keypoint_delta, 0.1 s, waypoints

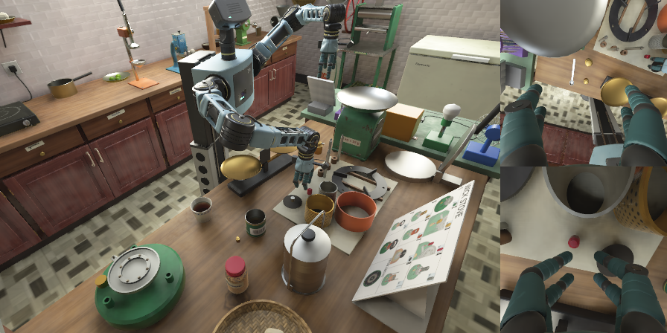R 183 740 834, 0 100 -1, -46 -1 -89, 29, tips 18 -23 131, 19 22 131, -19 23 131, -19 -23 131. L 317 399 1186, -1 100 0, -39 0 -92, 112, tips 19 66 131, 19 -66 131, -19 -66 131, -19 66 131. Base. Camera 815, -3 61 79, 100 5 0

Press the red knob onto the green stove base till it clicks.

R497499500503500504499500496t500500500i500500500m500500500r500500500 L496498500501501500501500500 B510513500
